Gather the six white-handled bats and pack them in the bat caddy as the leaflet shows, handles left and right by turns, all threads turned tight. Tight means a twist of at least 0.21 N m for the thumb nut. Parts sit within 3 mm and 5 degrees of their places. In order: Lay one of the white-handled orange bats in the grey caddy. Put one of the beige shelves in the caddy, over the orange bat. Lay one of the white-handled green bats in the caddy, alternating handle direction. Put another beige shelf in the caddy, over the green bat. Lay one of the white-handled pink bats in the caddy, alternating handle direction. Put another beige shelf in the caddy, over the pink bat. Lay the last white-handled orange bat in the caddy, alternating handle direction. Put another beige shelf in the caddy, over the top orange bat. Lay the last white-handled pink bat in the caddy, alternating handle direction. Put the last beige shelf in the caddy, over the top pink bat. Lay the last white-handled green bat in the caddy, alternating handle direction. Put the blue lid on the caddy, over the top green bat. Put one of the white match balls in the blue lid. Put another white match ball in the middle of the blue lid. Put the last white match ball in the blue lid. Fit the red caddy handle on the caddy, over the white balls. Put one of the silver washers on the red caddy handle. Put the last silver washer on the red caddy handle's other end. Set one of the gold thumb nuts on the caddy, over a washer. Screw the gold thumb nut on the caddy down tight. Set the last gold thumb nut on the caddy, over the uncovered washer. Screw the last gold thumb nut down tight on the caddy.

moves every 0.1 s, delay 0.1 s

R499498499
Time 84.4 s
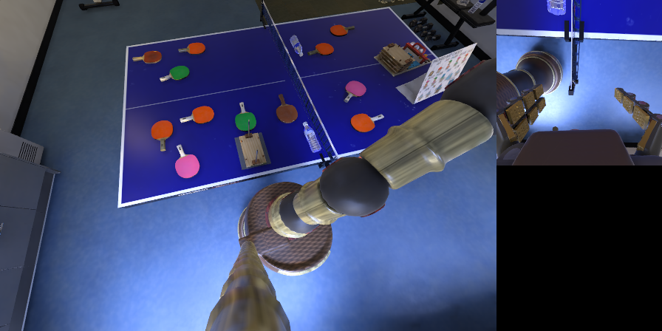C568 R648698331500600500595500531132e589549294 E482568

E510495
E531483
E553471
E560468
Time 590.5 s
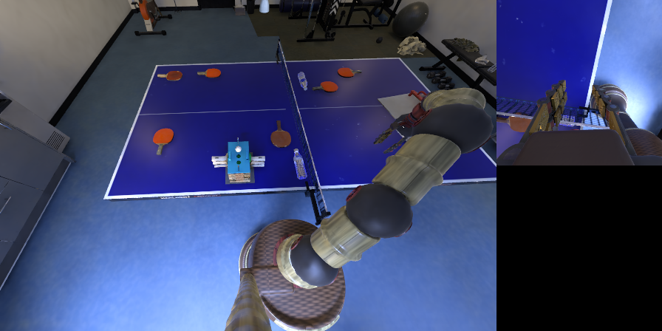C560 R675679380500600501526501403054e605571310 E497560

B492495500
B498494500
B499487500
B497478500
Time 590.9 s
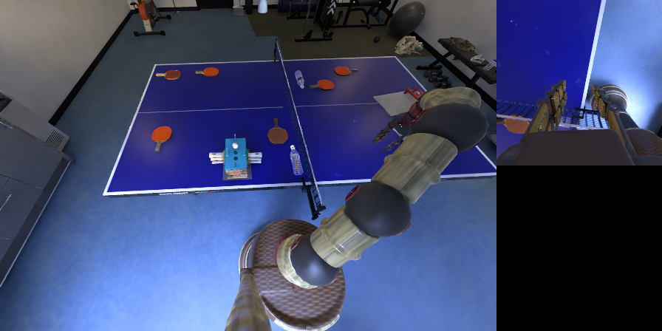C560 R674679381500600500526500403054e606571310 E497560

B496470500
B494464500
B493459500
B493454500
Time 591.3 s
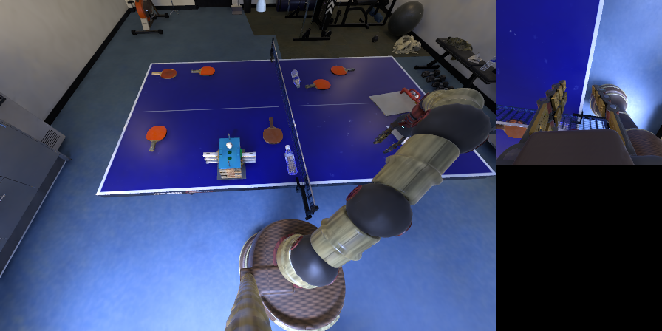C560 R676679380500600500526500403054e606571309 E497560

R497497500 B493451500
B493450500
B492450500
B492451500
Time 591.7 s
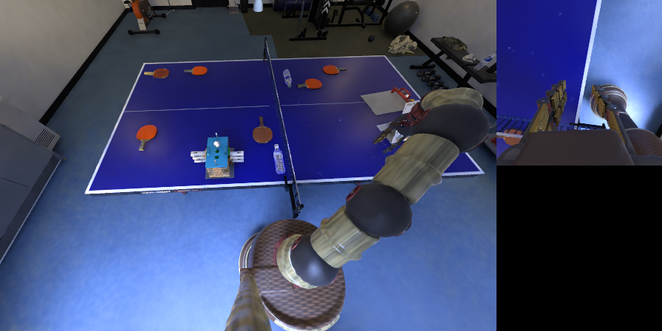C561 R675679380500600500526500403054e606571309 E497560

B493454500
B494459500
B494465500
B495471500
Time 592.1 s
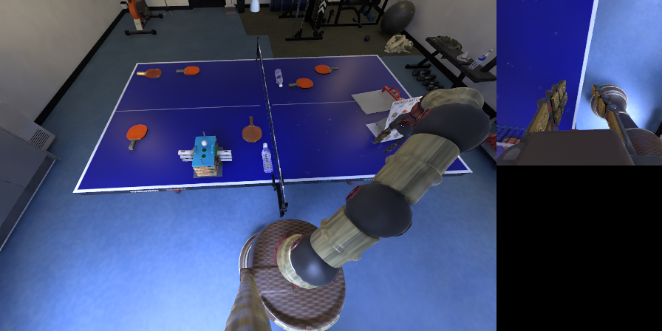C560 R674679380500600500526500403054e604571309 E497560

B497478500
B498487500
B499495500
B500498500
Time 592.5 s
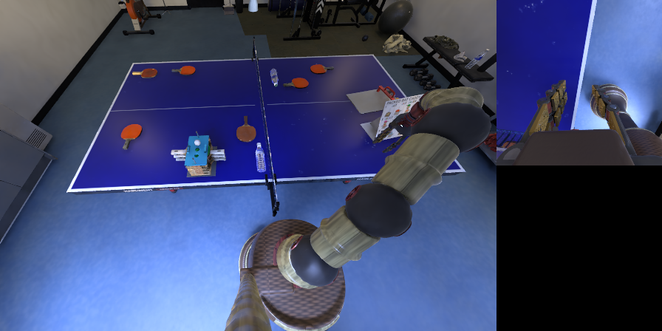C560 R673679380500600500526500403054e603571309 E497560

B501496500
B501493500
B501490500
B501487501
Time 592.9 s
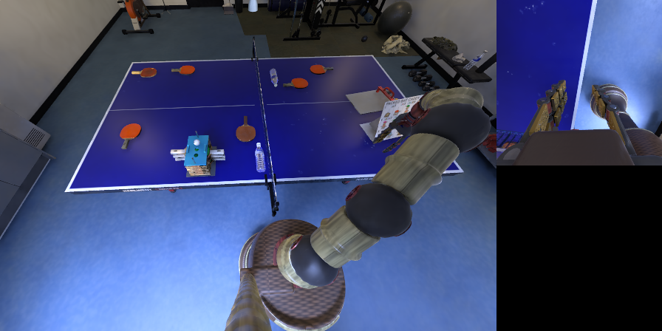C560 R675678380500600500526500403054e607571309 E497560

B502483501
B503480500
B503478500
B503475500
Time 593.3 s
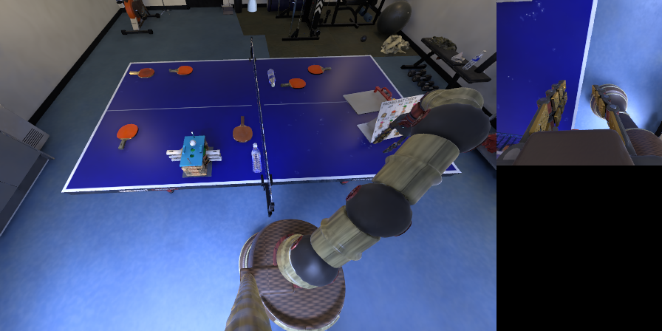C560 R675679380500600500526500403054e606571309 E497560

B503472500
B503470500
B503467500
B504464500
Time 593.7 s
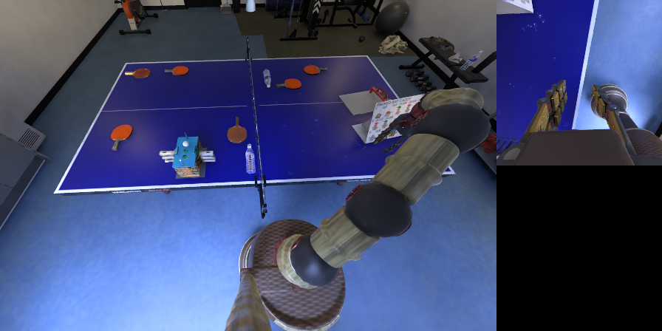C560 R675679380500600500526500403054e606571309 E497560

B505461500
B505459500
B505457500
B505454500
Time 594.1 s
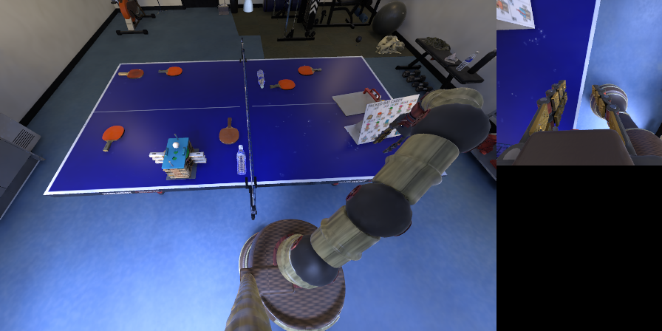C560 R675679380500600500526500403054e606571309 E497560

B505452500
B505450500
B506448500
B506446500
